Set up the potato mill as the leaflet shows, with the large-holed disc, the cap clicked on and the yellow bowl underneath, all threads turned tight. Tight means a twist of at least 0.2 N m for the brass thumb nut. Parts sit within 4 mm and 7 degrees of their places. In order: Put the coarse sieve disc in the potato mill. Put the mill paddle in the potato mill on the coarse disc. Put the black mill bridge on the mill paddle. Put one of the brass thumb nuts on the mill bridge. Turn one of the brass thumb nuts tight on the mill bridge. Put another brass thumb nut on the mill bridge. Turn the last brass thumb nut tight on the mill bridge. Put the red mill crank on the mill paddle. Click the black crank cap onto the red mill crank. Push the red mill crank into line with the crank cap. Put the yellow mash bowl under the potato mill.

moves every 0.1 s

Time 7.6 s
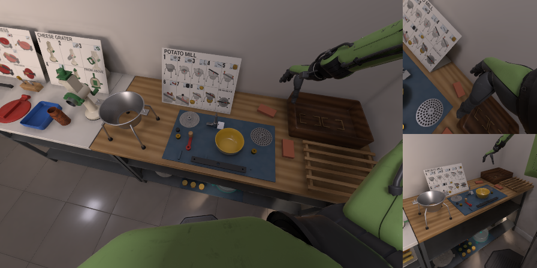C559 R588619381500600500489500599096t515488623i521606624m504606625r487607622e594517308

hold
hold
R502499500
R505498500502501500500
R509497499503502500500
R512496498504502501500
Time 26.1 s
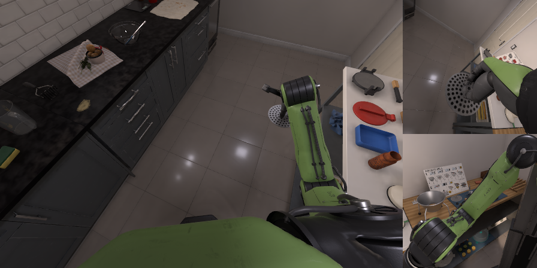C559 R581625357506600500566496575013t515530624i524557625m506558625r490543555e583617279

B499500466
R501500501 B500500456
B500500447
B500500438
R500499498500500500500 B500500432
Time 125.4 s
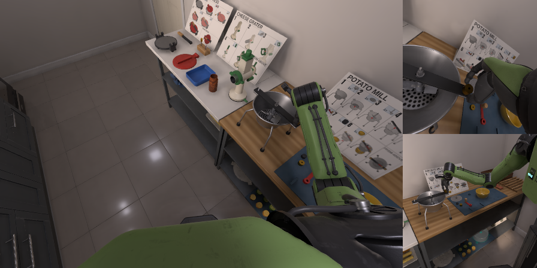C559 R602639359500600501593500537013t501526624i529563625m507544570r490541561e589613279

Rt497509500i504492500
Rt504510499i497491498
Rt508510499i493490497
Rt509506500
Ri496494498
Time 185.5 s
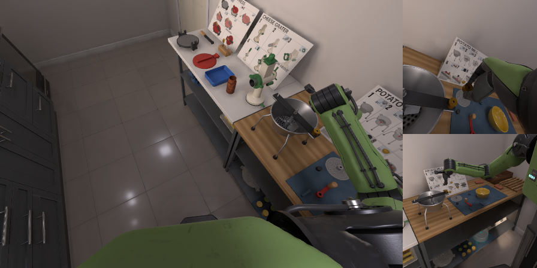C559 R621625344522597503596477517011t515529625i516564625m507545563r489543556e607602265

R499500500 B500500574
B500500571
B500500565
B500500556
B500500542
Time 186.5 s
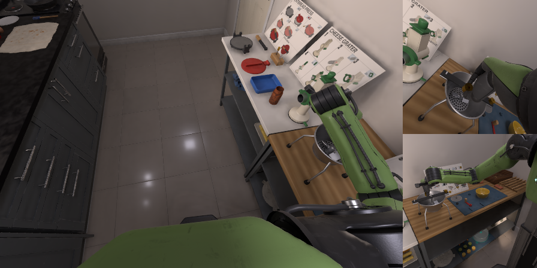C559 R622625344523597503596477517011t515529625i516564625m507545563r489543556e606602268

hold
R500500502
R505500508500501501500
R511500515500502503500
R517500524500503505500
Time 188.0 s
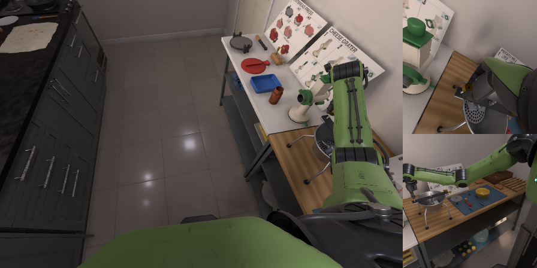C559 R637632365500600500600500502011t515529625i516564625m507545563r489543556e596598293

hold
hold
R499501500
R500503500
R500505499
R500505499
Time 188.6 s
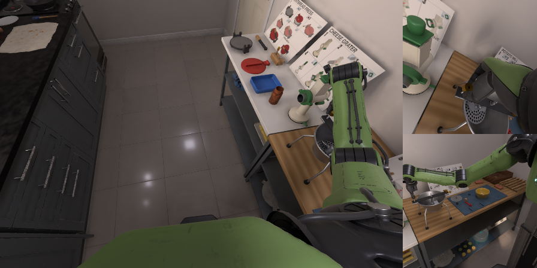C559 R637634365500600500600500502011t515529625i516564625m507545563r489543556e596598292

R500505500
R500505500
R499505500500499500500
R499505500
R500505500
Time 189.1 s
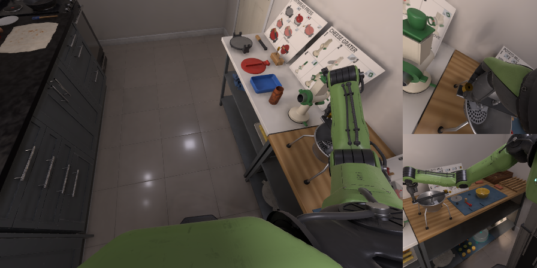C559 R637636365500600500600500503011t515529625i516564625m507545563r489543556e595599292

R500505500
R500504500500499500500
R500503500
R500503500
R499502500
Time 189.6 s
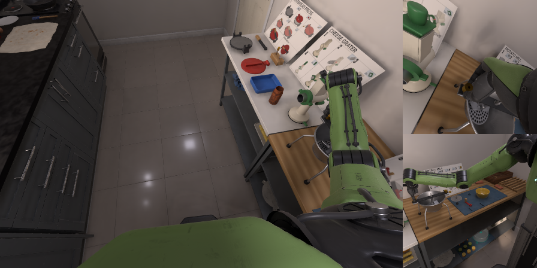C559 R637639365500600500600500504011t515529624i516564625m507545563r489543556e595600292

R500501500
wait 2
Rt501508498i501492498
Rt500499500i500501500m500500502r500500502
Rt500495500i501505500m500500503r500499502
Rt496496500i504504500r500499503
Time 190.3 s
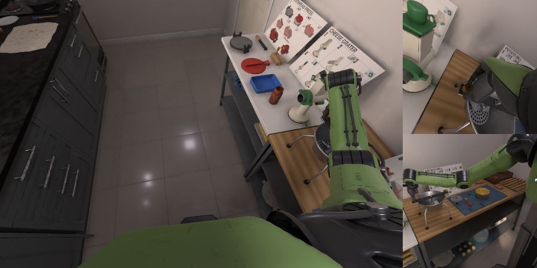C559 R637639365500600500600500504014t515527625i516566625m507545564r489543557e595600292

Rt490500500i509500500m500500502
Rt486505500i513495500m500500502r500500502
Rt487508500i512493500
Rt494508500i506493500m500500502r500500501
Rt502509500i499491499
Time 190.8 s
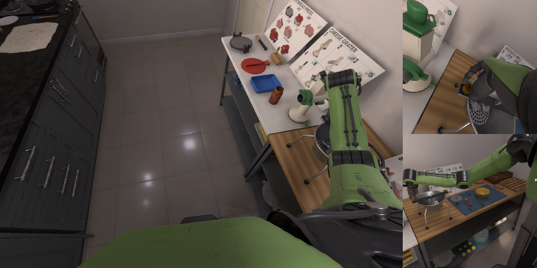C559 R637639365500600500600500504006t499532625i531561626m507545568r489543560e595600292

Rt508511499i495489497r500500501
Rt509507500i494492498
Rt509506500
Rt509505499i495494498m500500501
Rt510506498i495494497
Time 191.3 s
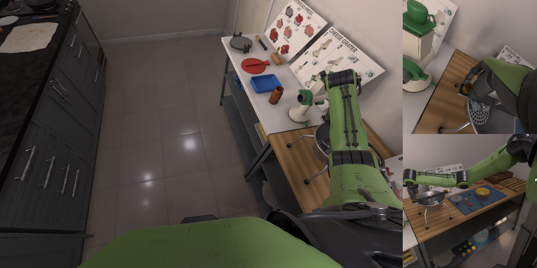C559 R637639365500600500600500504004t503534625i527559626m507545568r489543561e595600292

Rt511506498i494494497r500499501
Rt511507498i493494497
Rt511508498i493493497
Rt511509497i494492497
Rt510510497
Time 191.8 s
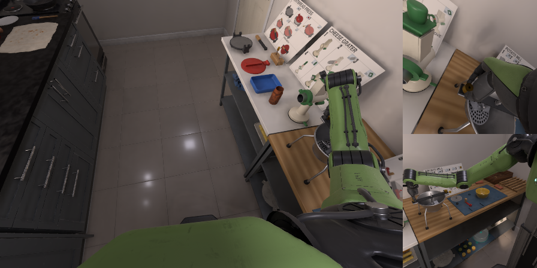C559 R637639365500600500600500504011t512528625i517563625m507545569r489542562e595600291

Rt505500500i497501500
R499499500t504499500i499503500
Rt502497500i499505500
Rt499497499i501504499
Rt492499500i507501500
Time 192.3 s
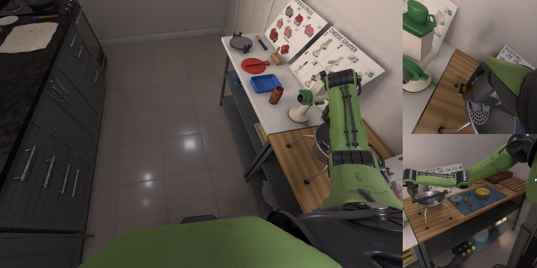C559 R637639365500600500600500504017t515525625i516568625m507545569r489542562e595600291

Rt486503500i513497500
Rt484507500i514493500
Rt490508500i509492500
Rt499509499i502492499
Rt506511499i496490498
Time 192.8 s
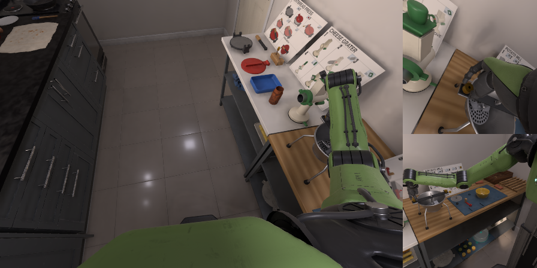C559 R637639365500600500600500504005t499533625i531560625m507545569r489542562e595600292

Rt508510499i494490498
Rt509506500i495493499
Ri495494498
Rt510505499i495494497
Rt510506498i494494496
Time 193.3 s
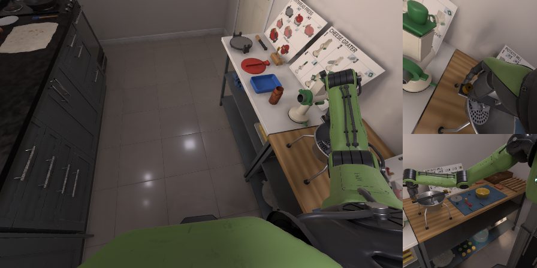C559 R637639365500600500600500504005t504533625i526560626m507545569r489542562e595600292

Rt511506498i494494497
Rt511507497i493493497
Rt511508497i494493497
Rt510510497i495492497
Rt508511497
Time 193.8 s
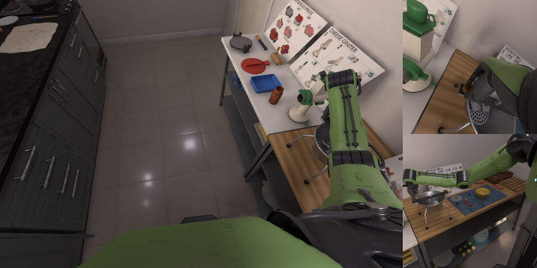C559 R637639365500600500600500504011t514528625i516564625m507545569r489542562e595600291

Rt504499500i498502500
Rt503496500i499504500
Rt501496500i499504500
Rt495498500i504503500
Rt488501500i511499500
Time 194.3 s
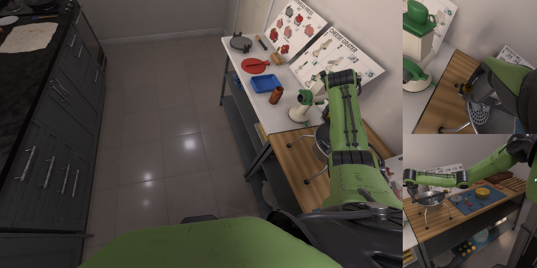C559 R637639365500600500600500504017t514525625i517568625m507545569r489542562e595600291

Rt484506500i515495500
Rt486508500i512493500
Rt495509500i505492500
Rt504510499i498490498
Rt509511499i494489498
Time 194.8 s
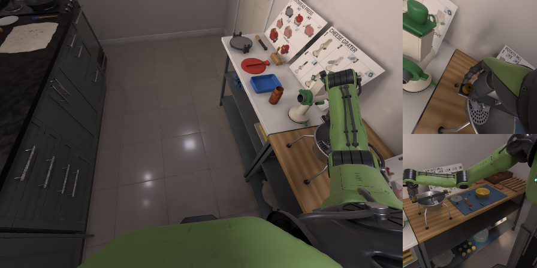C559 R637639365500600500600500504002t501535625i530558625m507545569r489542562e595600292

Rt509506499
Rt509505500i495494498
R500500500t509505499i495494497
Rt510505499i494494497
Rt511506498i494494497
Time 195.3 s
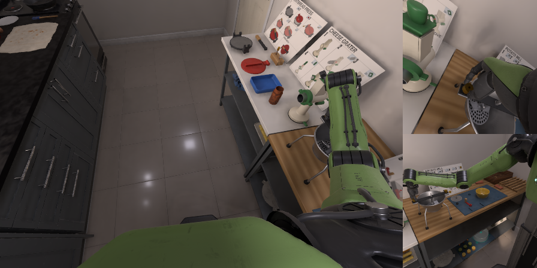C559 R637639365500600500600500504006t505532625i525560626m507545569r489542562e595600291

Rt511507498i493494497
Rt511508497i493493497
Rt510509497i494492497
Rt509510497
Rt505500500i498501500
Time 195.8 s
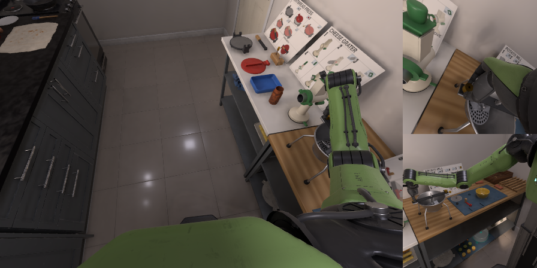C559 R637639365500600500600500504011t514528625i516564625m507545569r489542562e595600291

Rt503498500i499504500
Rt502496500i499505500
Rt498497500i502503500
Rt491499500i509500500
Rt485504500i514496500
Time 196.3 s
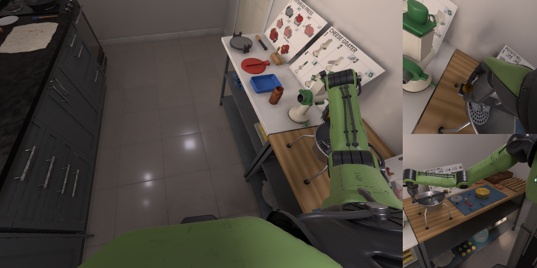C559 R637639365500600500600500504017t513524625i518568625m507545569r489542562e595600291

Rt484508500i514493500
Rt491509500i508492500
Rt500510499i500491499
Rt508511499i495490498
Rt509510498i494490497
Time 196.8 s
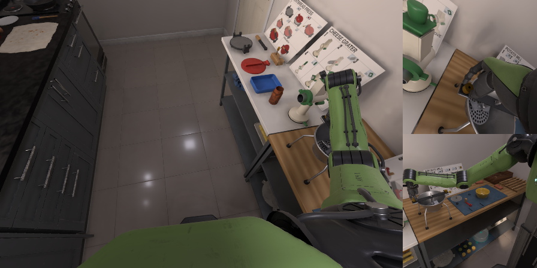C559 R637639365500600500600500504001t501535625i529558625m507545569r489542562e595600292

Rt509505500i495494498
Rt509505500i495494498
Rt510505499i494495497
Rt511505498i494494497
Rt512506498i494494497
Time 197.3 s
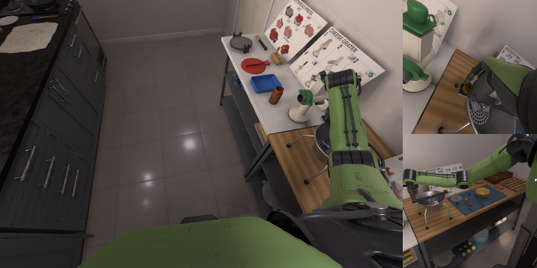C559 R637639365500600500600500504006t505532625i525561625m507545569r489542562e595600291

Rt512507497i494493497
Rt511509497i494492497
Rt510510497
Ri498491498
Rt503499500i498502500
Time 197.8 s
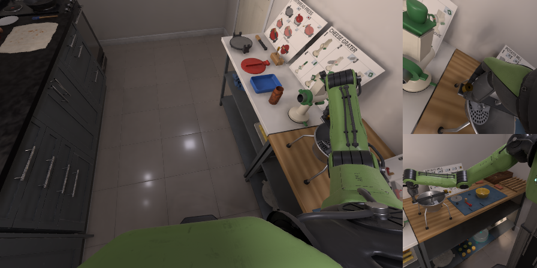C559 R637639365500600500600500504011t514528625i516564625m507545569r489542562e595600291

Rt502496500i498505500
Rt500496500i499504500
Rt494498500i505502500
Rt487502500i512498500
Rt484507500i515494500
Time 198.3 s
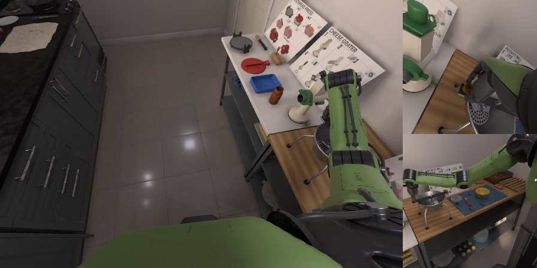C559 R637639365500600500600500504015t507526625i523567626m507545569r489542562e595600292

Rt489508500i512492500
Rt497509499i504492499
Rt505510499i497491498
Rt508510499i493490497
Rt509506500i495493498
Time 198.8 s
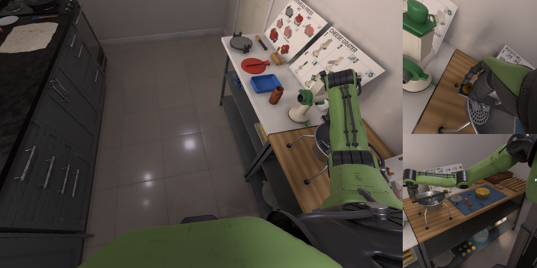C559 R637639365500600500600500504001t501535624i529558625m507545569r489542562e595600292

Rt509505500i495494498
Rt509505500i495494498
Rt510505499i494494498
Rt511506498i494494497
Rt512507498i494494497
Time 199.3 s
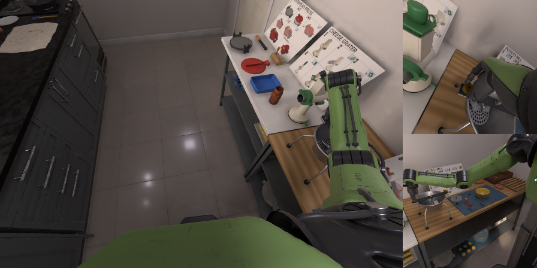C559 R637639365500600500600500504008t507531625i523562626m507545569r489542562e595600291

Rt512508497i494493497
Ri494492497
Rt509510497
Rt504500500i498501500
Rt502497500i499504500
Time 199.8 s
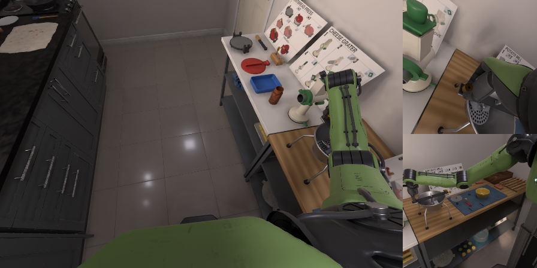C559 R637639365500600500600500504013t516528625i515565625m507545569r489542562e595600291

Rt501496500i499505500
Rt496497500i503503500
Rt490500500i510500500
Rt485505500i515495500
Rt486508500i514493500
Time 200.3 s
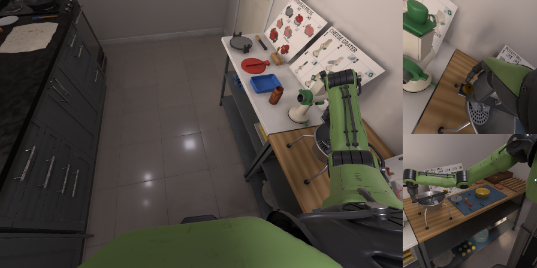C559 R637639365500600500600500504015t507526625i524567626m507545569r489542562e595600291

Rt493509499i507492499
Rt502510499i499491499
Rt508511499i494489498
Rt509506500i494492498
R500500500i495494498
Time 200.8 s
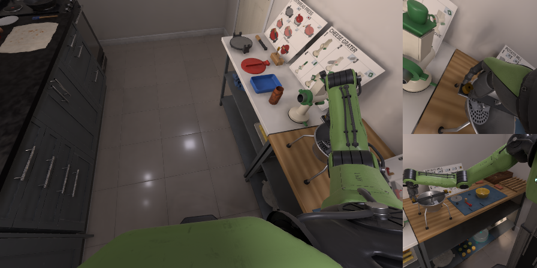C559 R637639365500600500600500504001t501535625i529558625m507545569r489542562e595600292

Rt509505499i495494497
Rt510506499i495494498
Rt511506498i494494497
Rt511506498i493494497
Rt512508498i493493497
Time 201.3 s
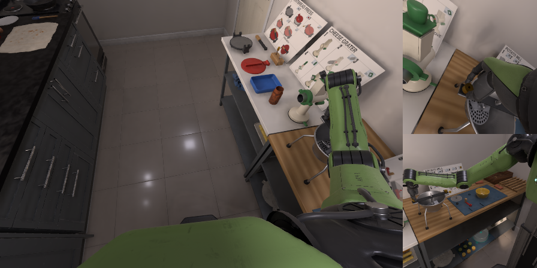C559 R637639365500600500600500504009t508530625i522562626m507545569r489542562e595600291

Rt511509497i494492497
Rt509510497i496491497
Rt505500499i497501500
Rt503498500i498503500
Rt502496500i499505500
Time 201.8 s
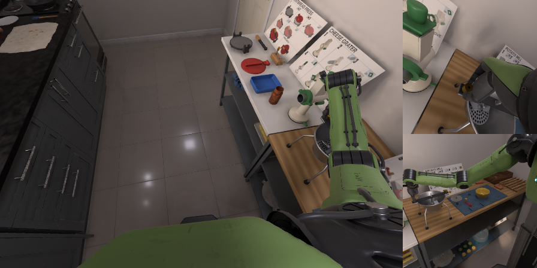C559 R637639365500600500600500504014t516527625i515566626m507545569r489542562e595600291

Rt499497500i501504500
Rt492499500i507501500
Rt486503500i513497500
Rt484507500i514493500
Rt490509500i510492500
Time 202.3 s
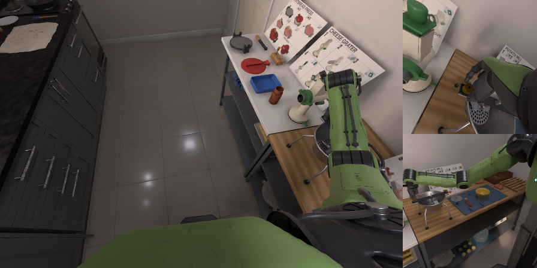C559 R637639365500600500600500504011t501528625i529564626m507545569r489542562e595600291

Rt499509499i502491499
Rt506511499i496490498
Rt508510499i493490497
Rt509506500i495493498
Ri495494498
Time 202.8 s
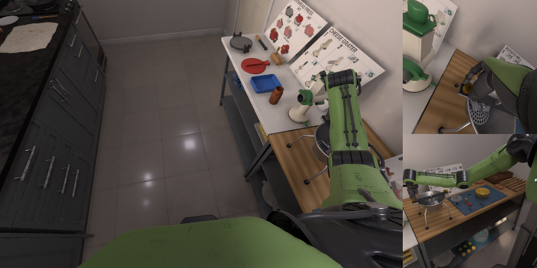C559 R637639365500600500600500504002t502535625i528558625m507545569r489542562e595600291

Rt510505499i495494498
Rt510505498i494494497
Rt511506498i493494497
Rt511507498i493493497
Rt511509497i494492497
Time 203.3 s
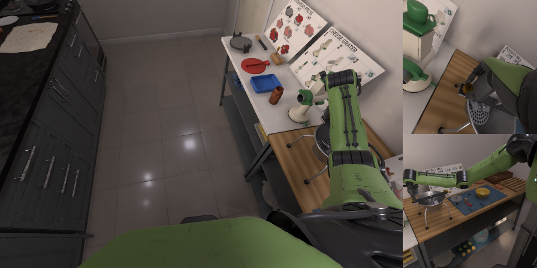C559 R637639365500600500600500504010t510529625i519563626m507545569r489542562e595600291

Rt510510497i496491497
Rt508511497i498491497
Rt503499500i498502500
Rt502497500i499505500
Rt501496500
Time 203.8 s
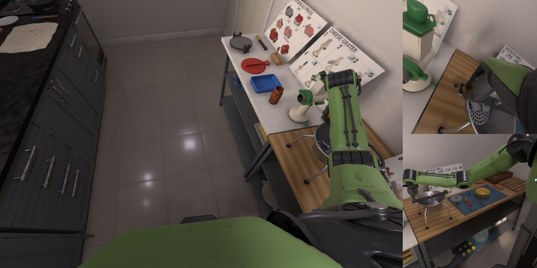C559 R637639365500600500600500504015t516526625i515567626m507545569r489542562e595600291

Rt495498500i504503500
Rt488501500i511499500
Rt484506500i515494500
Rt487508500i513492500
Rt495509499i505492499
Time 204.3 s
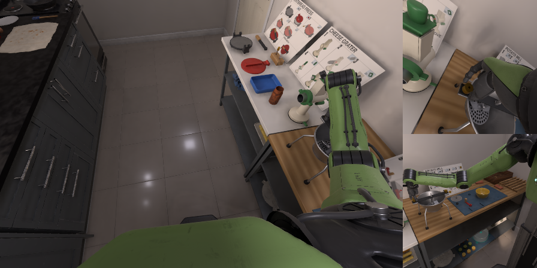C559 R637639365500600500600500504009t499530625i531562626m507545569r489542562e595600292

Rt504510499i498491498
Rt508511499i493490498
Rt509506500
Rt509505500i495494498
Rt510505499
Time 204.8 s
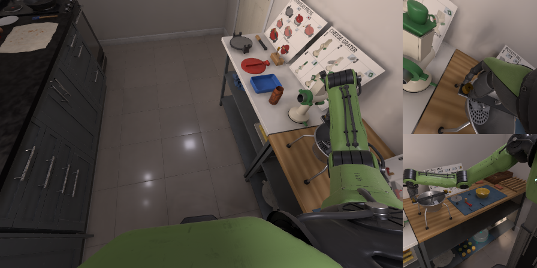C559 R637639365500600500600500504003t502534625i527559626m507545569r489542562e595600292

Rt510506499i495494497
Rt511506498i494494497
Rt511507498i493494497
Rt511508497i493493497
Rt511509497i494492497
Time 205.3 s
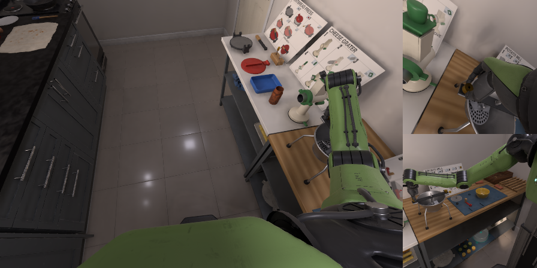C559 R637639365500600500600500504010t510529625i519563626m507545569r489542562e595600291

hold
Rt505500500i498501500
Rt503498500i499504500
Rt502496500i499505500
Rt498497500i502503500
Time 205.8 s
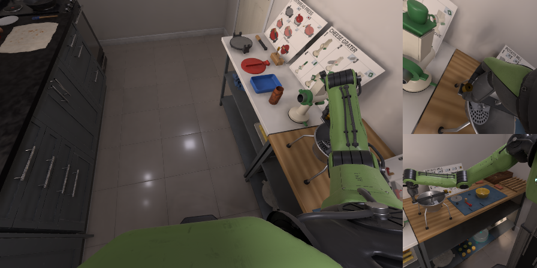C559 R637639365500600500600500504016t516525625i515568625m507545569r489542562e595600291

Rt491499500i508500500
Rt485504500i513496500
Rt485508500i514493500
Rt491509499i508492499
Rt500510499i500491499
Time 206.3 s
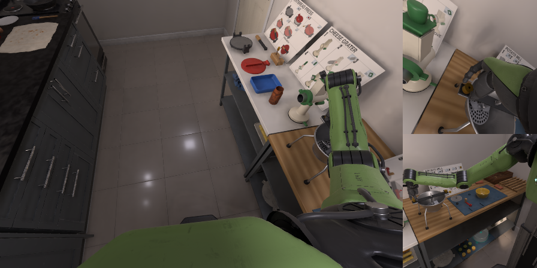C559 R637639365500600500600500504006t499532625i531561625m507545569r489542562e595600291

Rt507510499i495490498
Rt508509499i494490498
Rt509505500i495494498
Rt509505500
Rt510505499i495494497
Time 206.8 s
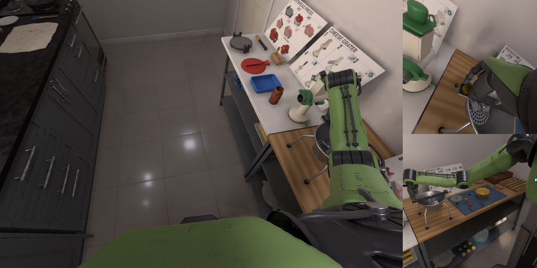C559 R637639365500600500600500504004t503534625i527559626m507545569r489542562e595600292

Rt511506498i494494497
Rt511506498i493494497
Rt511507498i493493497
Rt511509497i494492497
Rt510510497
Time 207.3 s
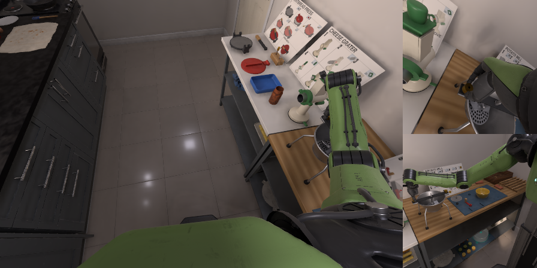C559 R637639365500600500600500504011t512529625i517564625m507545569r489542562e595600291

Rt508511497
Rt504499500i499502500
Rt503496500i499505500
Rt501496500
Rt494498500i505502500
